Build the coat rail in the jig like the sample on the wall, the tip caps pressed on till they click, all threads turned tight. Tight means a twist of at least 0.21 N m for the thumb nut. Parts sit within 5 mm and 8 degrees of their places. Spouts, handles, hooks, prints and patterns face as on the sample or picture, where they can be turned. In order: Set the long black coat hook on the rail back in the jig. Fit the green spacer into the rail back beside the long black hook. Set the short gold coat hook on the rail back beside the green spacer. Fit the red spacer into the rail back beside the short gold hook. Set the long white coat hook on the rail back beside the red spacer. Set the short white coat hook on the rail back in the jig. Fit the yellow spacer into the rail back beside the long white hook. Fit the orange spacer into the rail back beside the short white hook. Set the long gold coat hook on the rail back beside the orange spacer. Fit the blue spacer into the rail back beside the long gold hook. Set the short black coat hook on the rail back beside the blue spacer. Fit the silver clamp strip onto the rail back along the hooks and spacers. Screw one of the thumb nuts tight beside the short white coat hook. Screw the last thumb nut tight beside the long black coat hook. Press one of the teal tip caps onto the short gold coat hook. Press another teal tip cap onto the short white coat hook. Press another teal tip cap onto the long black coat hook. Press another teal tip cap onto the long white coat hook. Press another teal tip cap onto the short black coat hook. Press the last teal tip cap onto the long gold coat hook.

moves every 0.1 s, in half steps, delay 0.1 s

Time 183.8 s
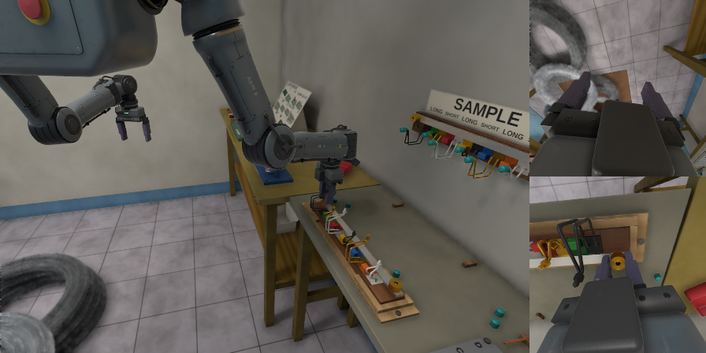C528 R556632458500600500466500594027e505556397 L371600523500600500599500485094e361558435

R499500502500548500500
R499500502500576500500e460512507
R499500502500600500500
R498500499500612500500
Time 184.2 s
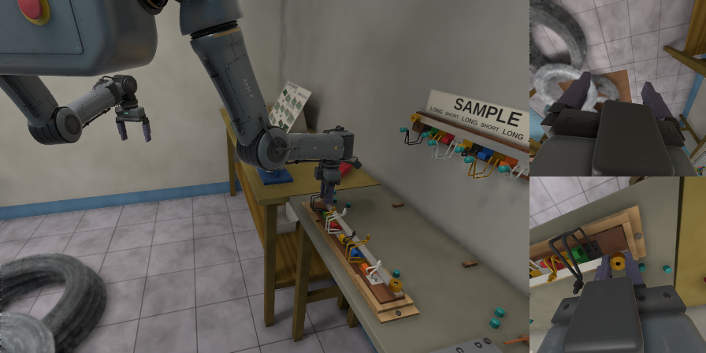C528 R556632458500600500508500600027e498559398 L371600523500600500599500485094e361558435

R498500499500616500500
R498500499500616500500
R500500500500616500500
R500500500500616500500
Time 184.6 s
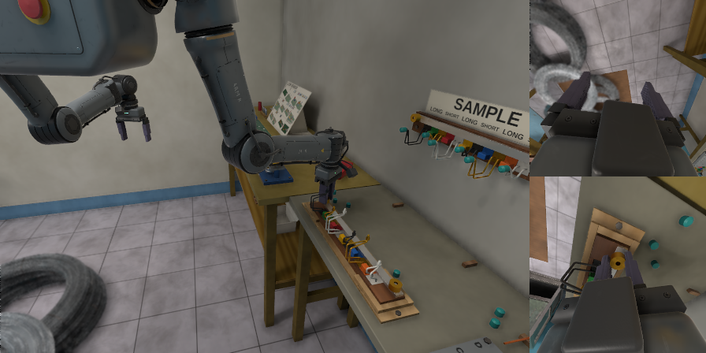C528 R556632458500600500582500558027e491560399 L371600523500600500599500485094e361558435

R500500500500616500500
R500500500500616500500
R498500499500614500500
R497500501500614500500
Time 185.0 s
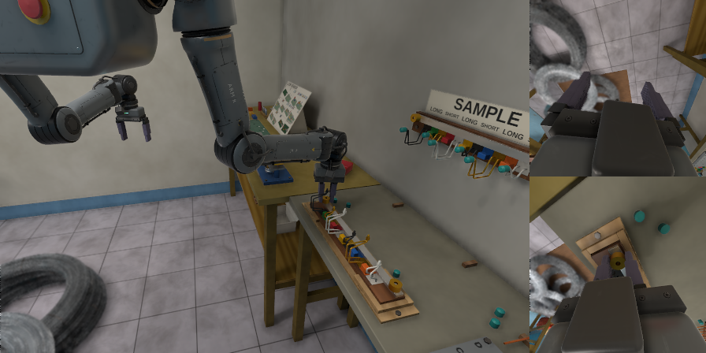C528 R556632458500600500596500474027e487560402 L371600523500600500599500485094e361558435

R500500500500616500500
R500500500500616500500
R500500500500616500500
R499500502500614500500
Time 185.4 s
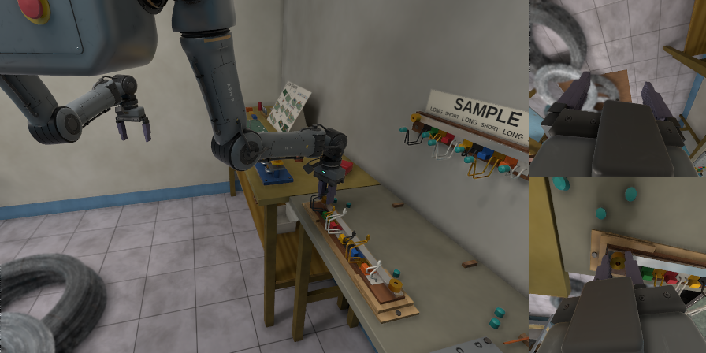C528 R556632458500600500541500409027e486560406 L371600523500600500599500485094e361558435

R499500502500614500500
R499500502500614500500e500488546
R499500502500614500500
R499500502500616500500
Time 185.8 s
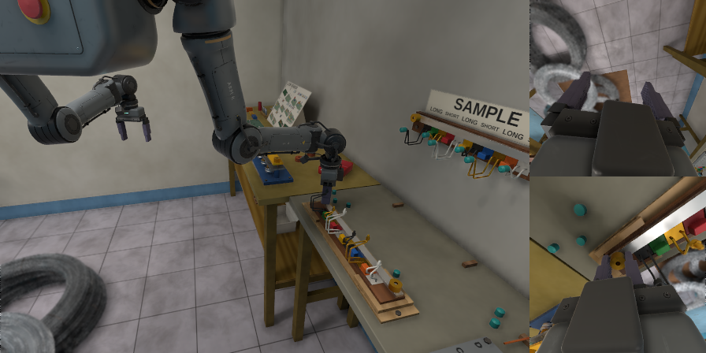C528 R556632458500600500456500410027e486558415 L371600523500600500599500485094e361558435

R499500502500616500500
R499500502500614500500
R499500502500614500500
R499500502500614500500
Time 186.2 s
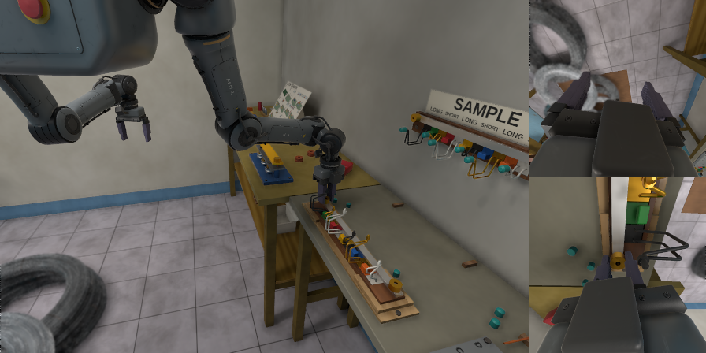C528 R556632458500600500403500477027e485552428 L371600523500600500599500485094e361558435

R499500502500614500500
R499500502500614500500
R500500500501614498500
R499502502501606498500e500476534
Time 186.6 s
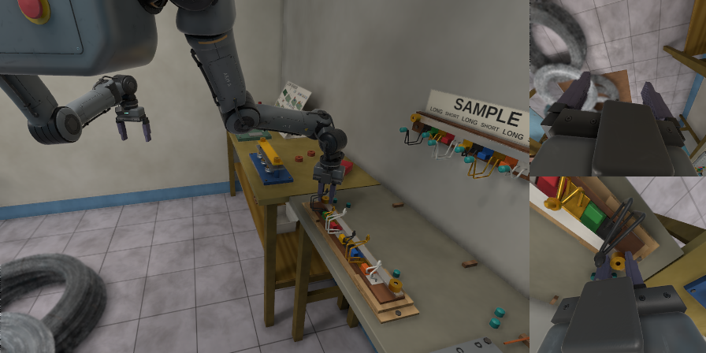C528 R556632458500600500420500560027e485545440 L371600523500600500599500485094e361558435

R499502502500590500500
R500502500500560500500
R500502500500528500500
hold
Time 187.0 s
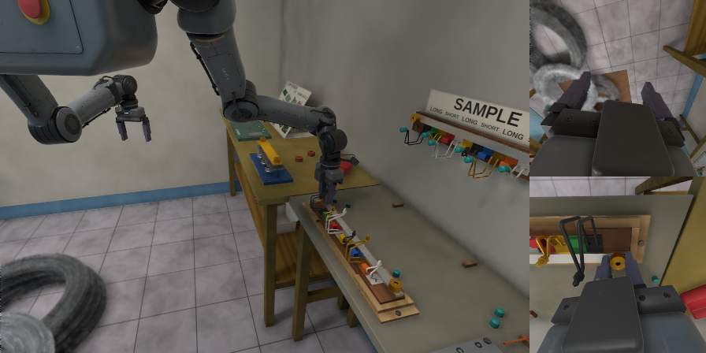C528 R556632458500600500465500594027e486542444 L371600523500600500599500485094e361557435

hold
R499500502500498500510
hold
hold
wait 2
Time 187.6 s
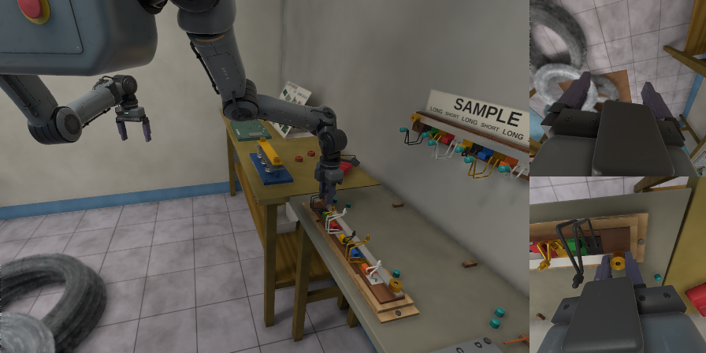C528 R556632459500600500466500594036e486542444 L371600523500600500599500485094e361557435

hold
R503500499500494500500
R503500499500468500500
R501500498500438500500
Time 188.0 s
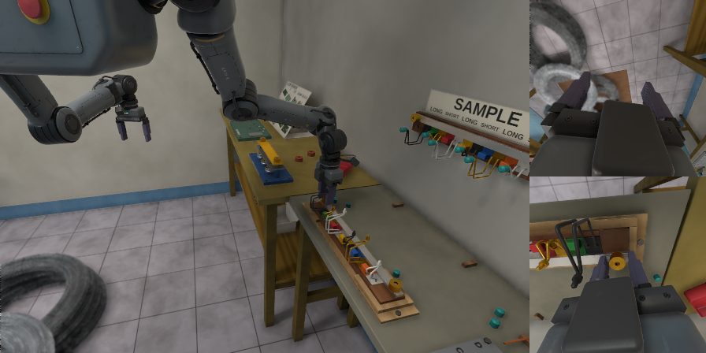C528 R556632459500600500461500592037e486543443 L371600523500600500599500485094e361557435

R499500497500412500500
R500500500500394500500
R500500500500386500500e498534451
R500500500502384501500
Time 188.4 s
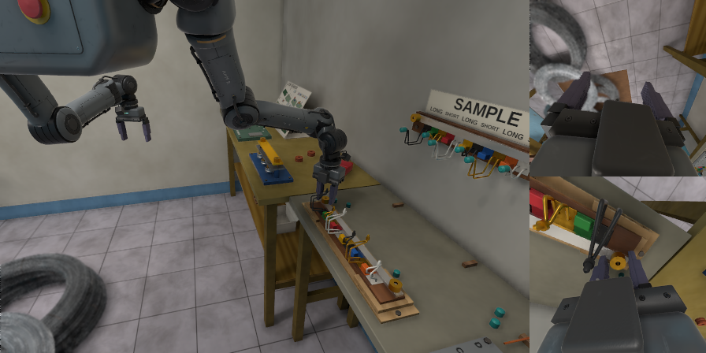C528 R556632459500600499411500545037e485549435 L371600523500600500599500485094e361558435

R499502497502386501500
R502500501500386500500
R500500500500386500500
R500500500502386501500
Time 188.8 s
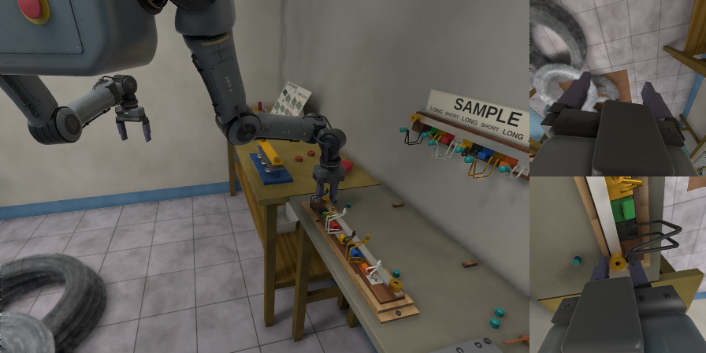C528 R556632459500600499409500459037e486555423 L371600523500600500599500485094e361558435

R500502500502386501500
R500500500500386500500
R500500500500386500500
R500500500500386500500
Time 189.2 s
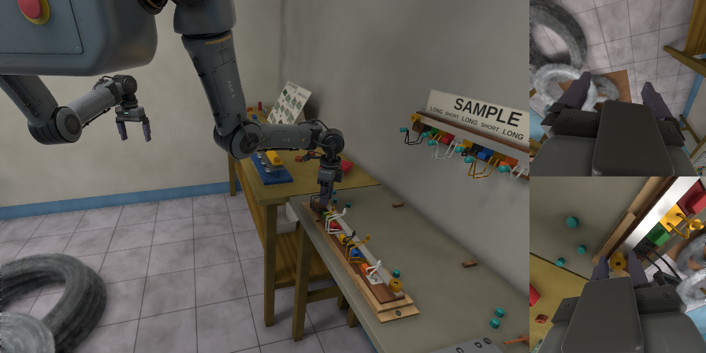C528 R556632458500600499474499404037e486559412 L371600523500600500599500485094e361558435

R502500501502388501500
R500500500502388501500
R500500500500386500500
R500500500500386500500
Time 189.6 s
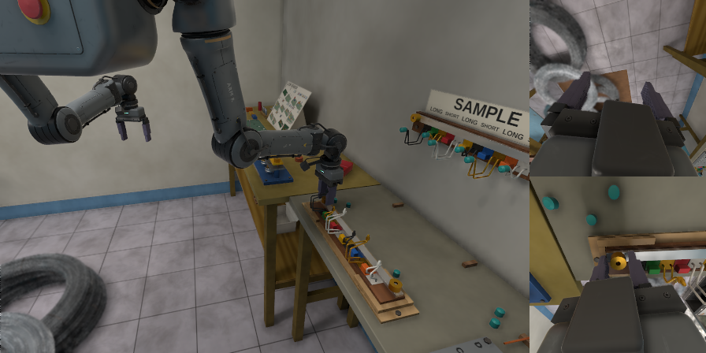C528 R556632458500600500557500418037e486560404 L371600523500600500599500485094e361558435

R500500500502386501500
R500500500502386501500
R500500500500386500500
R502498501500386500500
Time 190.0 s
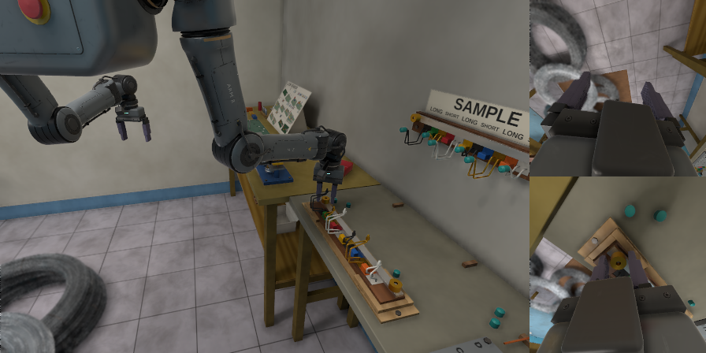C528 R556632458500600500600500492037e488561400 L371600523500600500599500485094e361558435

R502500501500386500500
R500500500500388500500
R500500500499386502500
R500500500499386502500
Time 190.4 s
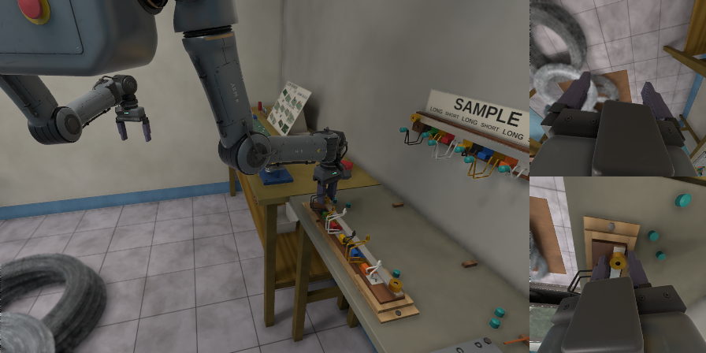C528 R556632458501600500570500571037e493560398 L371600523500600500599500485094e361558435

R499500502502386501500
R498500499502388501500
R500500500499404502500
R500500500499424502463
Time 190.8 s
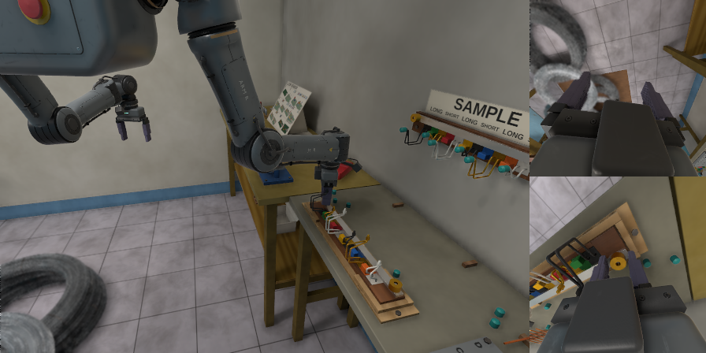C528 R556632458501600500492500600037e502557397 L371600523500600500599500485094e361558435

R499500502500458500500
R498500499500486500500
hold
R502500501
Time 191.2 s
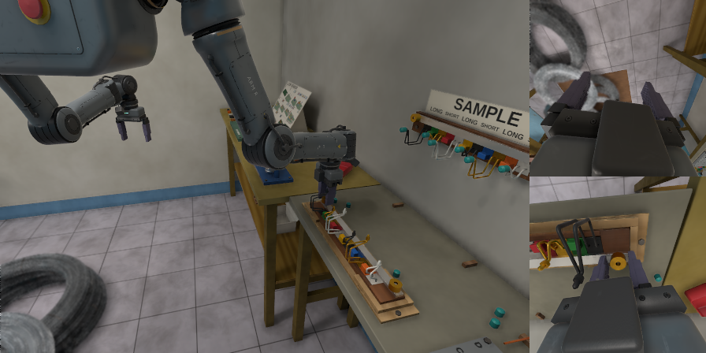C528 R556632458500600500465500594037e505556396 L371600523500600500599500485094e361558435

hold
hold
hold
hold
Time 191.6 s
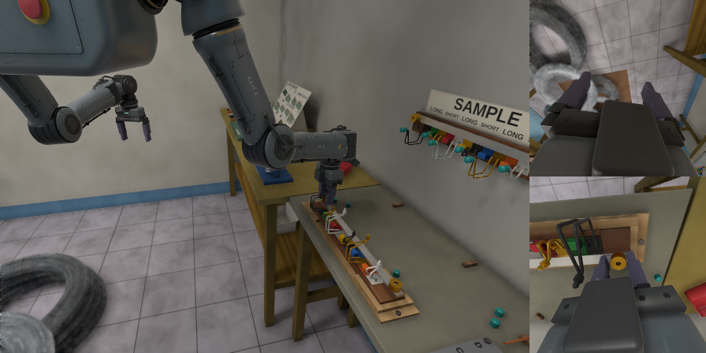C528 R556632458500600500465500594027e505556396 L371600523500600500599500485094e361558435

hold
R500500500500506500500
R500500500500532500500
R500500500500564500500e464512508
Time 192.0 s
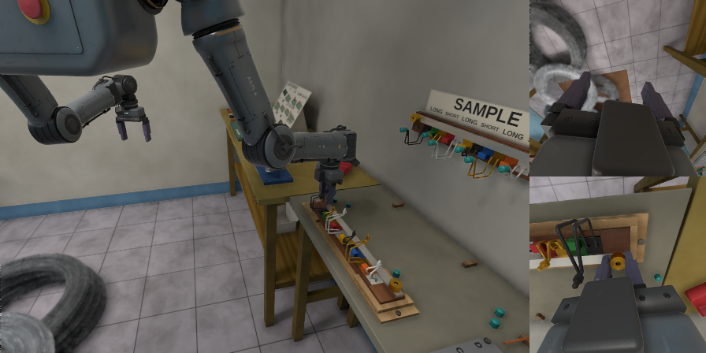C528 R556632458500600500470500595027e503557397 L371600523500600500599500485094e361558435

R500500500500590500500
R500500500500606500500
R500500500500614500500
R500500500500616500500
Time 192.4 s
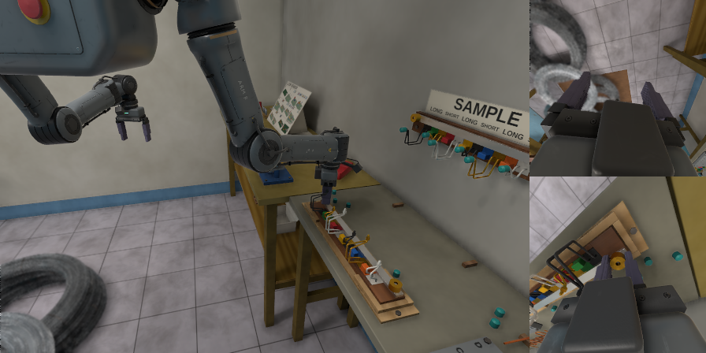C528 R556632458500600500540500592027e495559398 L371600523500600500599500485094e361558435

R498500499500616500500
R498500499500616500500
R500500500500614500500
R500500500500614500500
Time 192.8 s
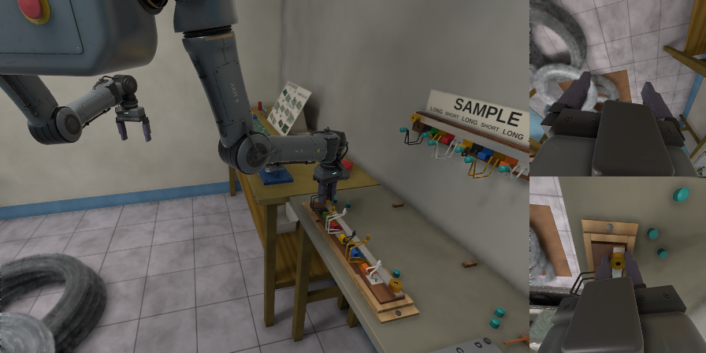C528 R556632458500600500596500528027e489560400 L371600523500600500599500485094e361558435

R500500500500616500500
R500500500500616500500
R500500500500614500500
R500500500501614498500
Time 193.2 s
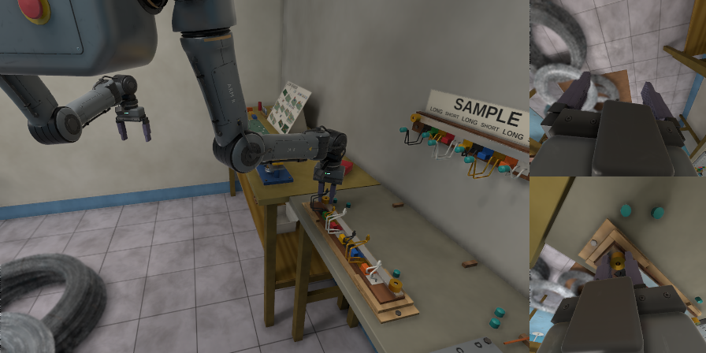C528 R556632458500600500582500443027e487560403 L371600523500600500599500485094e361558435

R500500500501614498500
R500500500500614500500
R500500500500614500500
R500500500500614500500e498490546
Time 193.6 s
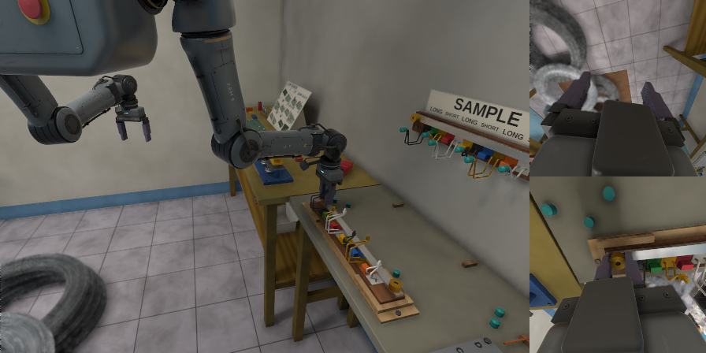C528 R556632458500600500509500400027e486559409 L371600523500600500599500485094e361558435

R500500500500614500500
R500500500502614501500
R500500500502614501500
R500500500500614500500
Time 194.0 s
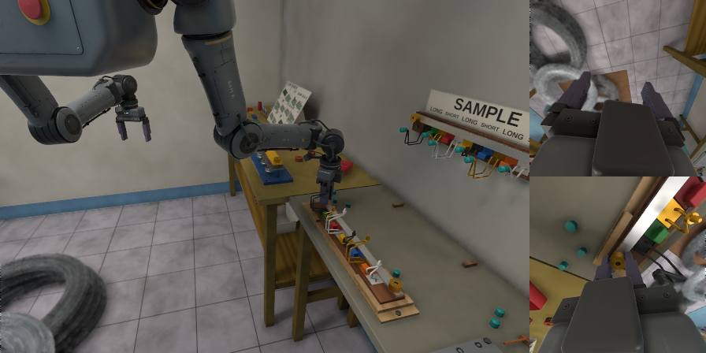C528 R556632458500600500429500429027e486556421 L371600523500600500599500485094e361558435

R500500500500614500500
R500500500500614500500
R500500500500614500500
R500500500500614500500
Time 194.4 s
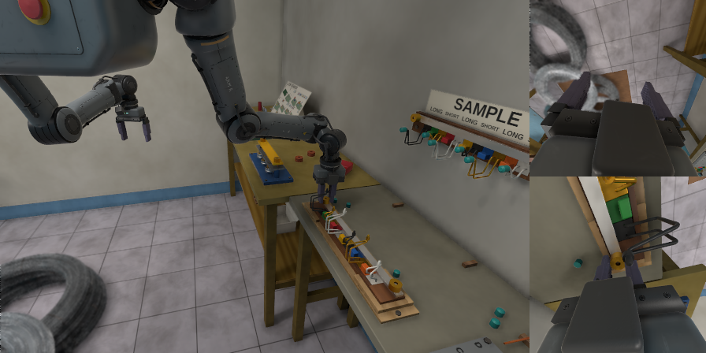C528 R556632458500600500400500509027e485549434 L371600523500600500599500485094e361558435

R500500500500614500500e500472542
R500500500500612500500
R500500500500598500500
R500500500500576500500
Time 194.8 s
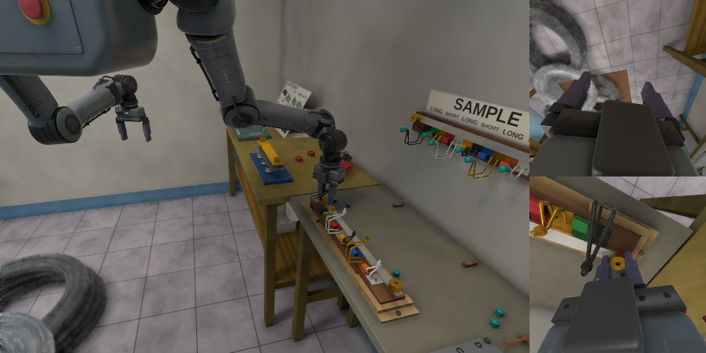C528 R556632458500600500442500581027e485543443 L371600523500600500599500485094e361558435

R500500500500542500500
R500500500500514500500
hold
hold
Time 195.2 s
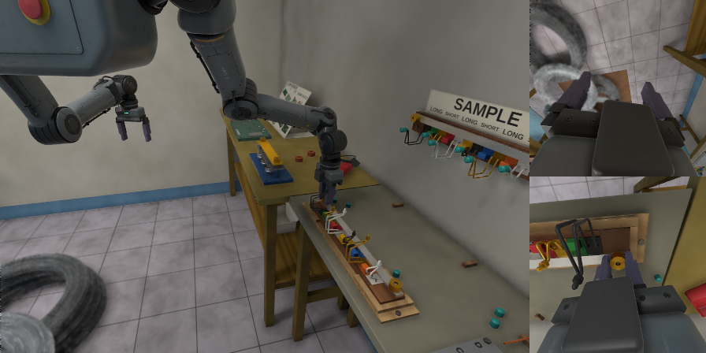C528 R556632458500600500466500594027e486542445 L371600523500600500599500485094e361558435

R500500500500500500510
hold
hold
hold
hold
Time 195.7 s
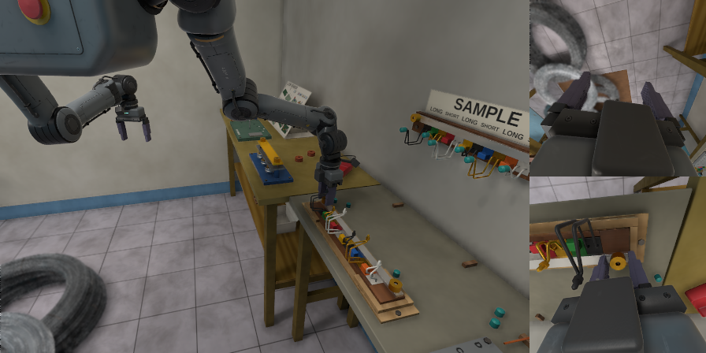C528 R556632458500600500466500594037e486542445 L371600523500600500599500485094e361558435

hold
R500500500500482500500
R500500500500452500500
R500500500500424500500
R500500500500402500500e495530461
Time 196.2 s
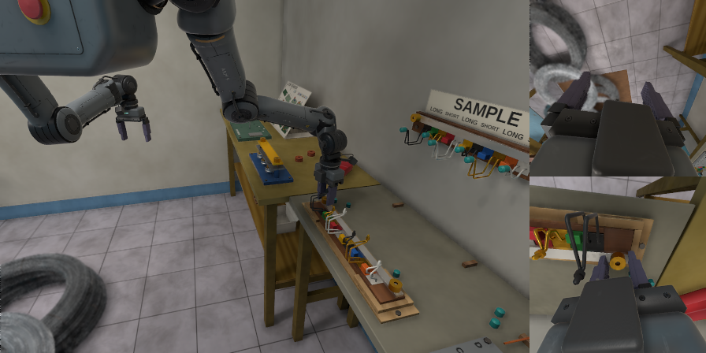C528 R556632458500600500437500577037e485544442 L371600523500600500599500485094e361558435

R501500498500388500500
R501502498500386500500
R500500500502386501500
R499500502502386501500
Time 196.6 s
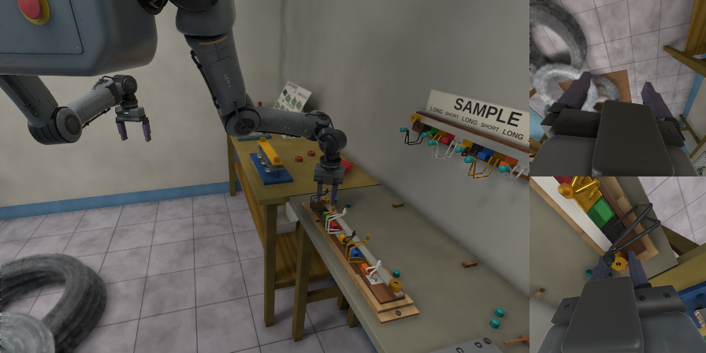C528 R556632458500600500400500503037e485551432 L371600523500600500599500485094e361558435

R500500500500384500500e502530440
R500500500500386500500
R500500500500386500500
R502500501502386501500
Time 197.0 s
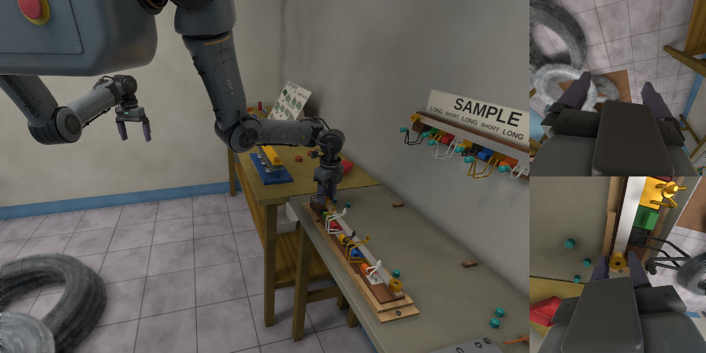C528 R556632458500600499435500424037e486557419 L371600523500600500599500485094e361558435

R500500500502386501500
R500500500500388500500
R500500500500386500500
R502500501502386501500
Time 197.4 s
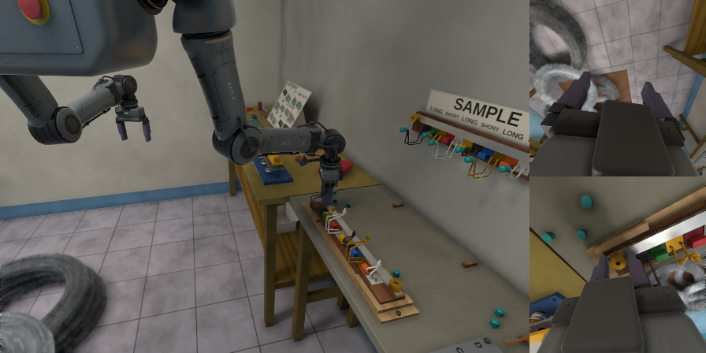C528 R556632458500600499517499401037e486560409 L371600523500600500599500485094e361558435

R500500500502386501500
R500500500500386500500
R500500500500386500500
R500500500502388501500
